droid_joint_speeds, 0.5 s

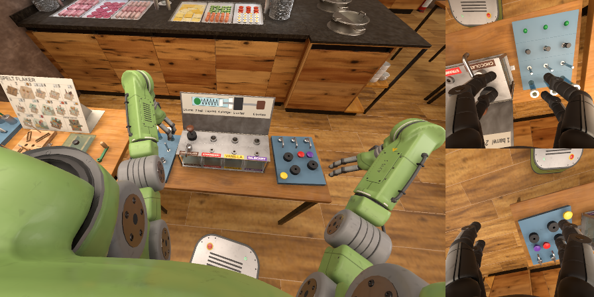R joints 24 -4 73 46 116 153 4, 488 -381 238, 1 0 -100, 4 100 0, 126, tips 18 -74 147, 18 74 147, -18 74 147, -18 -74 147. L joints 29 -6 84 31 125 141 4, 473 419 240, 0 0 -100, 4 100 0, 80, tips 18 48 147, 18 -48 147, -18 -48 147, -18 48 147. Torso joints 779. Base. Camera 90 18 834, 53 16 -83, 28 -96 0

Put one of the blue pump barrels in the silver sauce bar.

[0.03, -0.09, 0.08, 0.03, -0.01, 0.03, -0.04, 0.00, 0.000, 0.000, 0.000, 0.000, 0.000, 0.000, 0.000, 0.000, 0.000, 0.000, 0.000, 0.000, 0.02, -0.10, 0.09, 0.04, -0.01, 0.03, -0.04, 0.37, 0.000, 0.000, 0.000, 0.000, 0.000, 0.000, 0.000, 0.000, 0.000, 0.000, 0.000, 0.000, 0.000, 0.160, 0.023, 0.425]
